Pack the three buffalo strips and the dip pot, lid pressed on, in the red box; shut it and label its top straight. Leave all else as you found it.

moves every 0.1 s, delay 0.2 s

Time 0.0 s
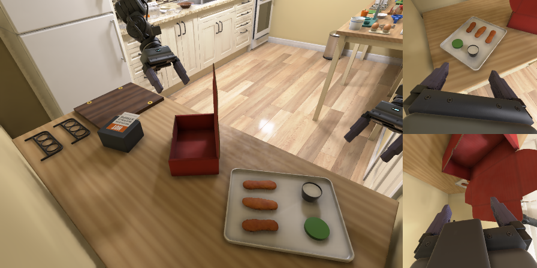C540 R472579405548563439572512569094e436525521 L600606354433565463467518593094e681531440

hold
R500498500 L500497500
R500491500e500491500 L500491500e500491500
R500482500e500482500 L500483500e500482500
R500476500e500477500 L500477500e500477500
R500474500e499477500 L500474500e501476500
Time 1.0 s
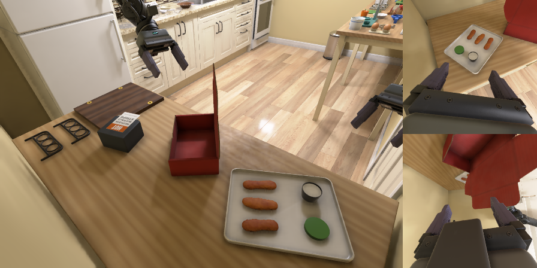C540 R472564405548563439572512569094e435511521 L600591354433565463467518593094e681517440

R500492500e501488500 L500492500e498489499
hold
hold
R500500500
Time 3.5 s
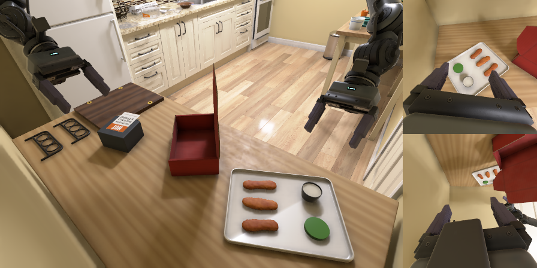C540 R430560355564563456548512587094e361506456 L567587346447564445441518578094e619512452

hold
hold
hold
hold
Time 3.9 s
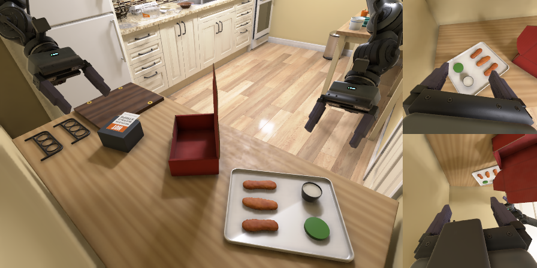C540 R430560356564563456548512587094e361506456 L567587346447565445441518578094e619512452

L499501500
L496505501501501500500
L492511501503502499500e497508494
L487516502505503498500e494513491
L482521504506504497500e493515487
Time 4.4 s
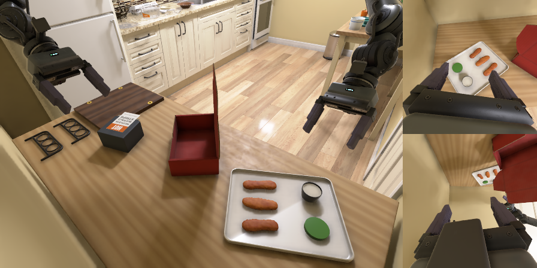C540 R430560356564563456548512587094e361506456 L566589346447566447442517580094e618513450

L479523504507506497500e491517483
L476525504508507496500e489519479
L472526505508509495500e488520476
L471526506508511494500e487519473
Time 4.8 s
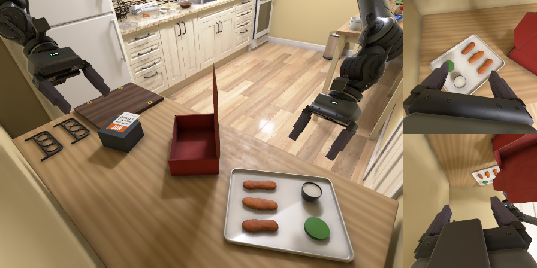C540 R430560356564563456548512587094e361506456 L556599348446574459450511586094e614521443

L471523506508512493500e486518470
L473520506508514492500e485516468
L476518505507515491500e484514467
L479514503505515491500e484511468
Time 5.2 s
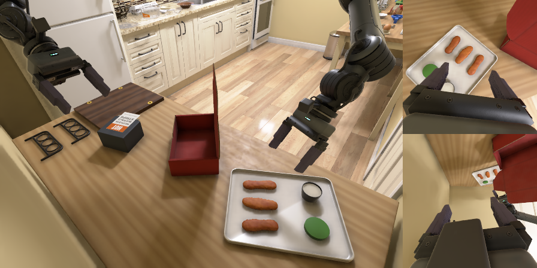C540 R430560356564563456548512587094e361506456 L545609350448582475464506593094e609527434

L483511502504515491500e485508469
L488508501503514490500e486506471
L492505499503513491500e487503474
L495503498502511492500e488502477
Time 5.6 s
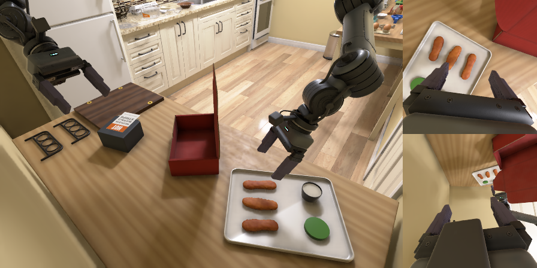C540 R430560356564563456548512587094e361506456 L537615352457590492487502599094e602532420

L497502497501509493500
L498501498501506495500
L499500498501504497500
hold
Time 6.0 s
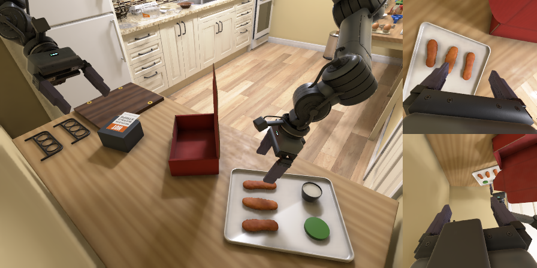C540 R430560356564563456548512587094e361506456 L534616350467595501504500600094e597533409

hold
hold
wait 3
R501502500502501499500
R502504499504503498500
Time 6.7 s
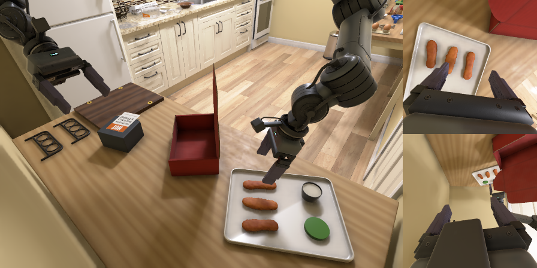C540 R430560356564563456548512587094e361506456 L534616350469595502506500600094e596533408

R504507499507506497500
R505509498510508496500
R506512498512509496500
R508513498514511495500e506503490
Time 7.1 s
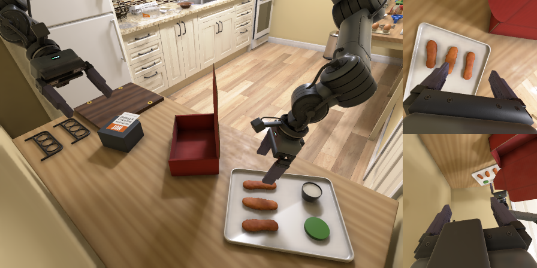C540 R431563355564564457553503584094e362507455 L534616350469595502506500600094e596533408

R510516498516513494500e507503488
R510517498518515494500e510506487
R512519499520517493500e512508487
R513521499522519493500e513508486
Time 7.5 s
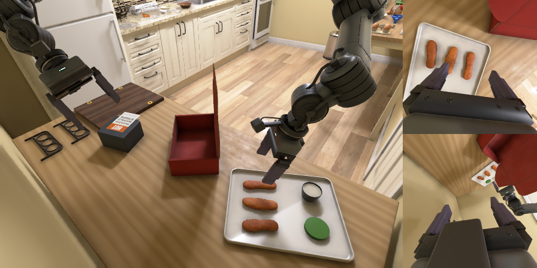C540 R435569354562568461567480572094e365509451 L534616350469595502506500600094e596534408

R514522500523520494500e514508484
R516521500524521494500e516508484
R517522502524523494500e517508484
R517523503525524495500e517507484
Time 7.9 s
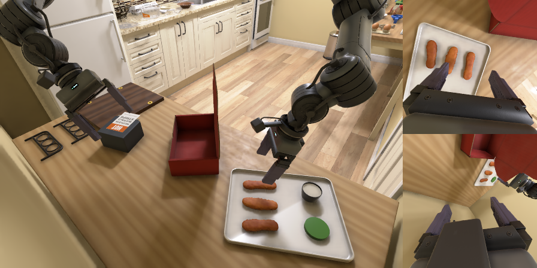C540 R442580354559575469581450532094e372513443 L534616350469595502506500600094e596533408

R517523504525525496500e518507484
R518521503524525497500e520507484
R519521505524526498500e521507484
R518520506524526499500e521507485
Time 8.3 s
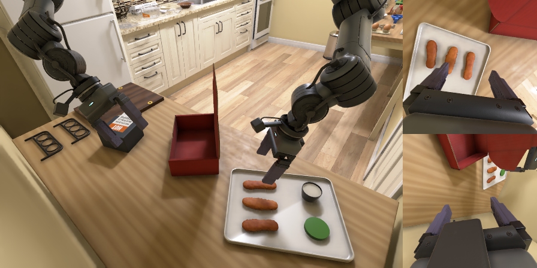C540 R449588355554580476580442487094e378516438 L534616350469595502506500600094e596533408

R517519506522526500500e521506486
R517517506521526500500e521505487
R517516507520525501500e520504488
R516515507518524502500e520504489
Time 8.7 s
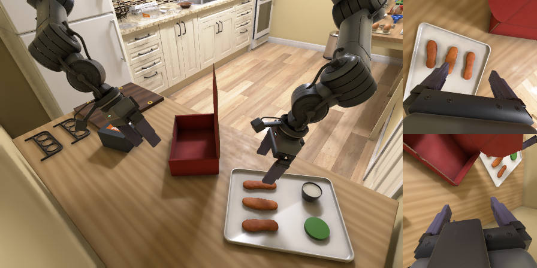C540 R457597358548586485564454439094e387519431 L534616350469595502506500600094e596533408

R515513507516522503500e519503490
R513511507515521503500e518502491
R512510507513520503500e516502492
R511509506511518503500e515502493
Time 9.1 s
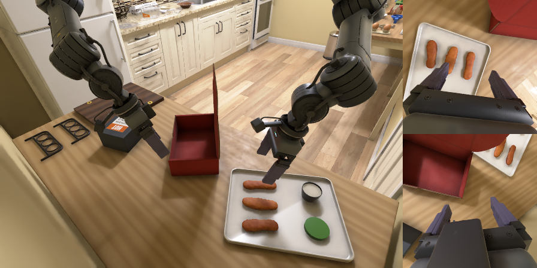C540 R464603361542591493538476411094e396521426 L534616350469595502506500600094e596533408

R510507505510515503500e514502494
R508505504508513503500e512501495
R506504503506511502500e509500496
R505503503505508502500
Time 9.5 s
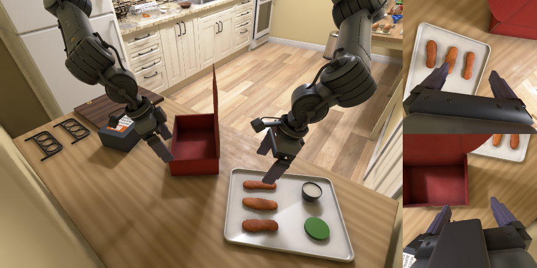C540 R468607363537593498513493401094e403522423 L534616350469595502506500600094e596534408

R503502503504506501500
R502501501
hold
hold
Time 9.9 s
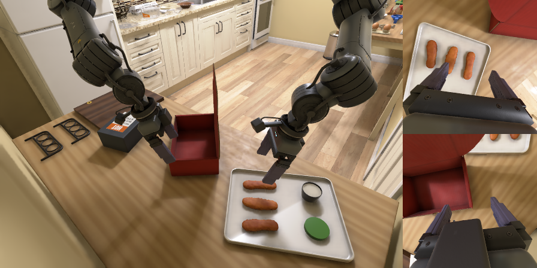C540 R470608364535594501502500400094e406522422 L534616350469595502506500600094e596533408

R505517502500501501460
R511533503500502501460
R514537504500501500460
R511532501
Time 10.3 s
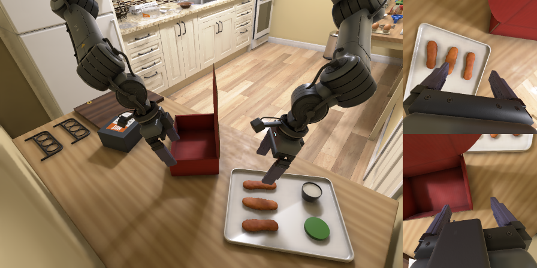C540 R472613365534594500501500400094e408523422 L534616350468595502506500600094e596533408

R507523500500500500460
R505514500500500500460
R502507500499500500460
R501503500499500500472
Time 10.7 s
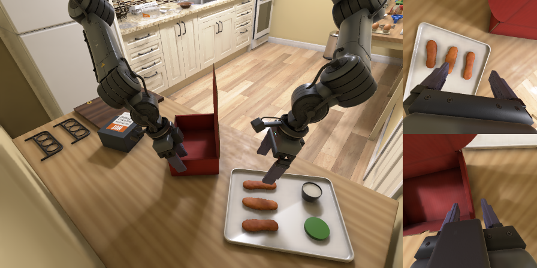C540 R476626365534594501500501400045e418526422 L534616350469595502506500600094e596533408

R501501500500500500500
R501500500
hold
R500500500500500500495
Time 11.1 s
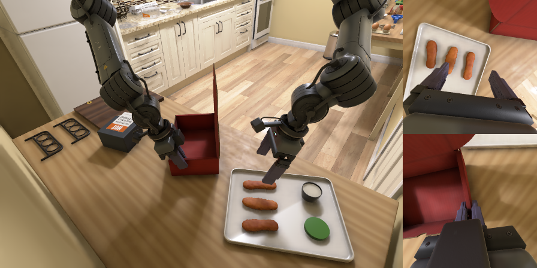C540 R477627365534594500500500400014e420527422 L534616350469595502506500600094e596533408

R499500500500501500500
R495500502500504500500
R490500503500508500500
R485500506500513500500
R483500508500516500500
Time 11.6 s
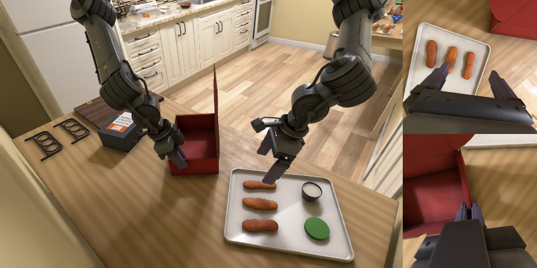C540 R476627366534594499497500400014e418527423 L534616350469595502506500600094e596533408

R482501510500518500500
R482500510500518500500
R482500511500518500500
R483500512500517500500
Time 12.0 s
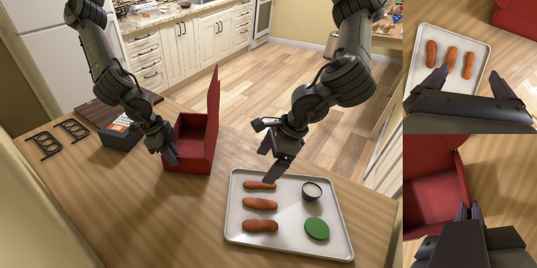C540 R468627370532594490471500404014e405533434 L534616350468595502506500600094e596533408

R485500514499517500500
R486500514499517500500
R486500516500518500500e483505525
R487500515500518500500
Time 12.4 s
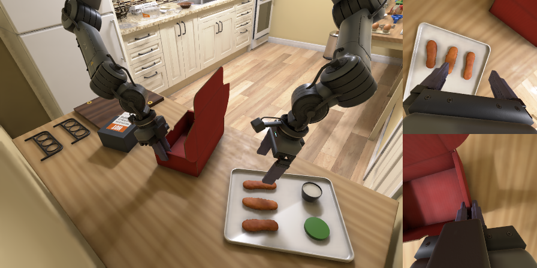C540 R461627374529594483450500413014e398536443 L534616350468595502506500600094e596533408

R488501517500517500500
R489501517500517500500
R490500518500517500500
R491500518500518500500
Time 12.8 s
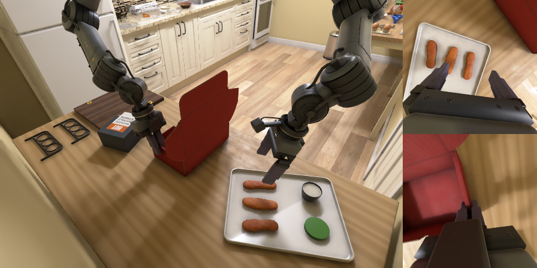C540 R456627382524594476428500430014e391539454 L534616350468595502506500600094e596533408

R493500519499518500500
R494500519499517500500
R495500519500517500500
R496500519500518500500
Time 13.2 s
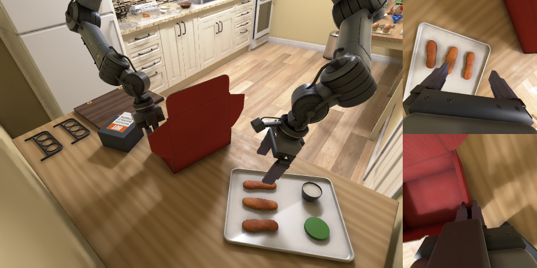C540 R451627391516594469411500455014e388541469 L534616350469595502506500600094e596533408

R497500520500518500500
R498501521500517500500
R500501520500517501500e499501513
R502500519500517501500
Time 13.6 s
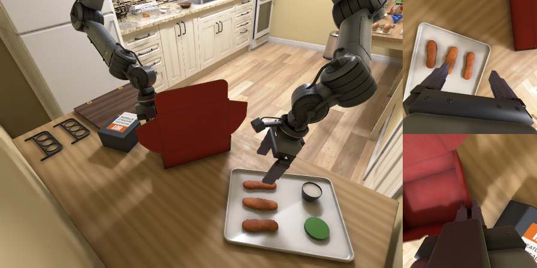C540 R450627400507594467402501480014e387542478 L534616350469595502506500600094e596533408

R502500518500518500500
R503500519500518500500
R505500519500517500500
R505500517500516500526
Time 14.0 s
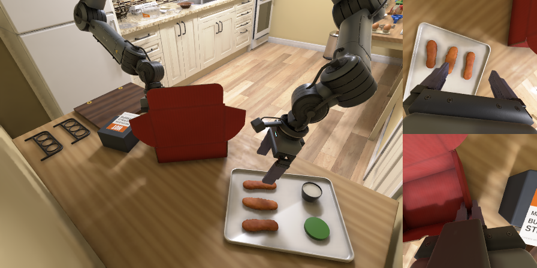C540 R450627407499594466400500504014e388542482 L534616350469595502506500600094e596533408

R505500514500513500500
R504500509500509501500
R501500504500505501500
hold
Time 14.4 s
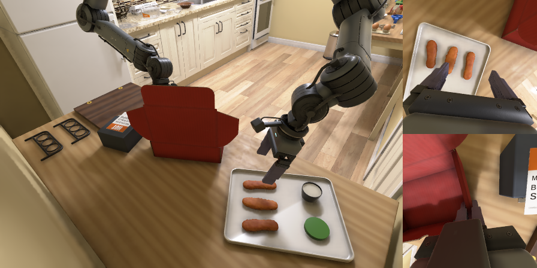C540 R452627415491594467404501527014e389543483 L534616350469595502506500600094e596533408

hold
hold
hold
hold
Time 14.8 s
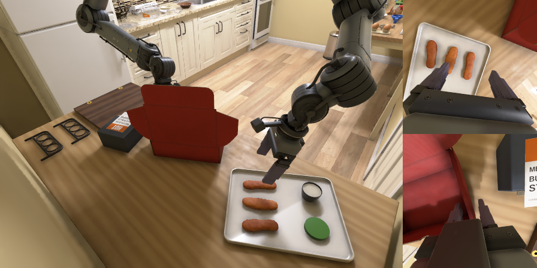C540 R453627416489594468405500532040e389544482 L534616350469595502506500600094e596533408

R502482502498495499500 L498498500499500499460
R503465504497489498500 L496497500499500498460e501497495
R497464502497485498500 L496499500500500498460e501496494
R494471497496484498540
R490479494496483498540e479483512 L500500500500500500469
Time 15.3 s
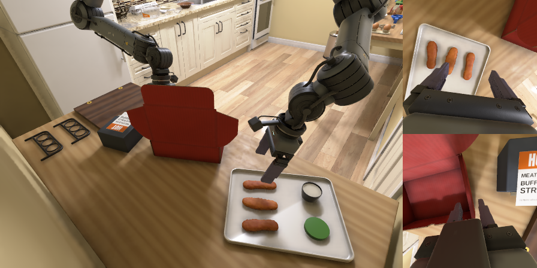C540 R453617417495593464402502521040e385541483 L533616350470595501506500600086e596533407

R486485492496483497540 L500500500
R484488490496483497540
R484490490496483498540
R484490490496484498532
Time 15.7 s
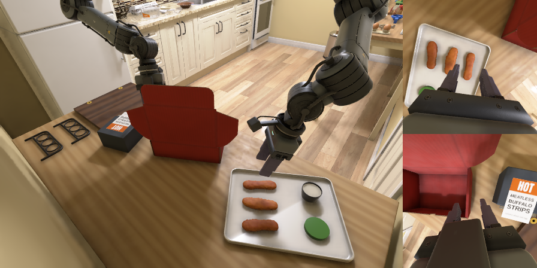C540 R447608414510590458401507491062e374531489 L533616350471596502506500600048e596533407

R484490490496484497500
R484490490496483497500
R484490491496483497500
R484490491496483497500
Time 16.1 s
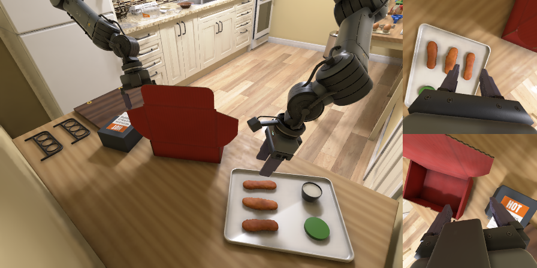C540 R441604410522587457405509469094e368525490 L533616350471596502506500600048e596533407

R484490491496483498500
R484490491496484498500
R484490491496484497500
R484490491496483497500
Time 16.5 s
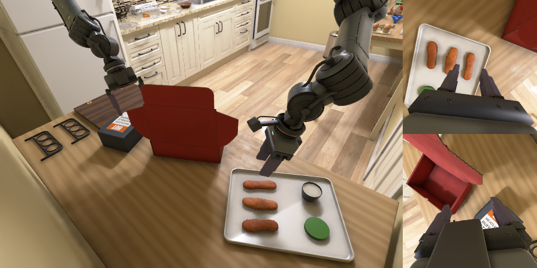C540 R433599405538583459419509443094e361515489 L533616350471596501506500600048e596533407

R483489491496483498500e492486492
R484490492496484498500e493487491
R483490492496484498500
R484490492496483497500
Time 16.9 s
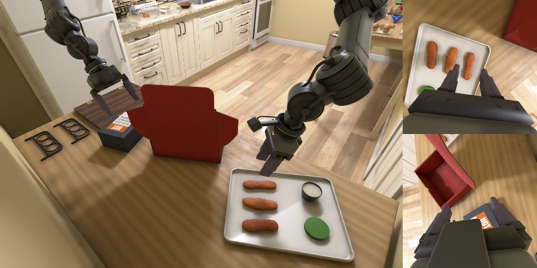C540 R427595402549580465434508425094e358511487 L533616350471596501506500600048e596532407

R484490491496483497500
R484490492496483498500
R483490493496484498500
R484490493496484497500
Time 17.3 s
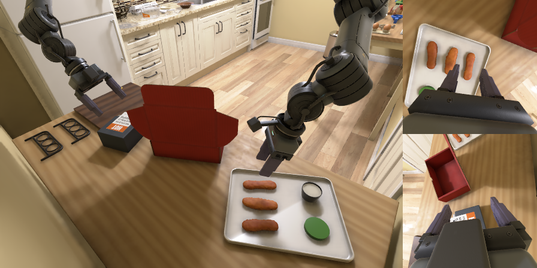C540 R419590399560575474456505410094e356507482 L533616350471596501506500600048e596532407

R487492494496484498500
R491495496498490499500
R496497498
R498499499500500500500
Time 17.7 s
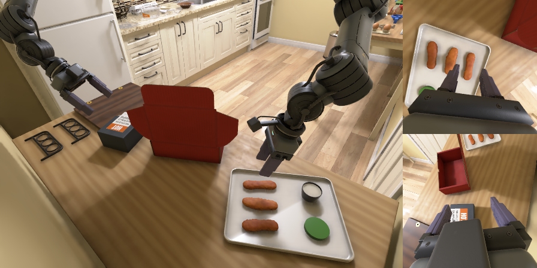C540 R413586396568572485478500402094e356505475 L533616350471596501506500600048e596532407

hold
hold
hold
L498515500e499499496
L497530500e497498491
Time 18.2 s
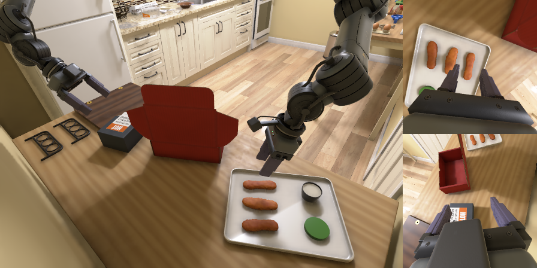C540 R412586395568572485479500402094e356505473 L533616350471596502506500600048e596532407

L496536500500499500500e495499489
L497534500500499500497e493500488
L498529500e493500490
L499522500e495499492
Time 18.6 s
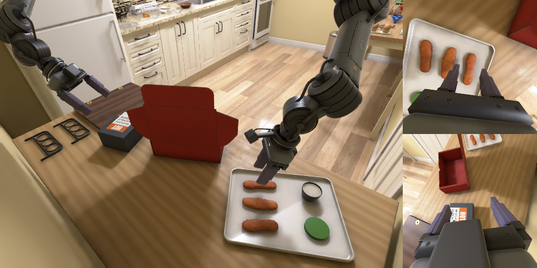C540 R412586395568572485479500402094e356505473 L532626350471596502505500600048e595532403

L499513500e497499494
L500506500500500500497e499498496
Le500498498
L500501500500500500497
